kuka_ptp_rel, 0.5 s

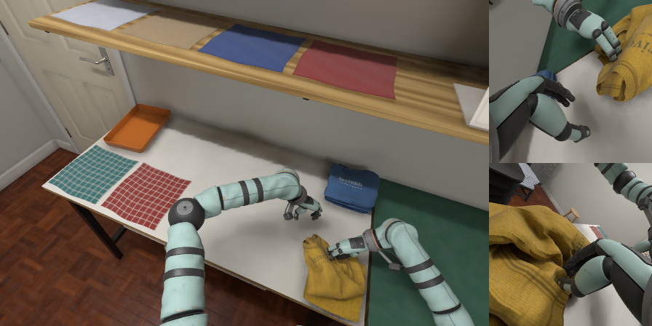R joints 75 38 -41 79 136 -98 -32, 542 -36 856, -6 18 -98, -33 92 19, 11, tips 13 29 103, 18 52 105, 4 53 105. L joints 98 58 -73 87 120 -63 2, 614 94 904, 0 0 -100, -47 89 0, 46, tips 12 -10 104, 18 -68 105, 3 -68 105. Torso joints 143. Base. Camera 119 157 1641, 64 22 -74, 37 -93 5

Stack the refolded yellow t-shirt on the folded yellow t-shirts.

R: PTP_REL {A1 1.12, A2 0.71, A3 -1.07, A4 0.20, A5 -0.68, A6 -1.07, A7 1.26}
R: GRIP(12.6)
L: GRIP(46.3)
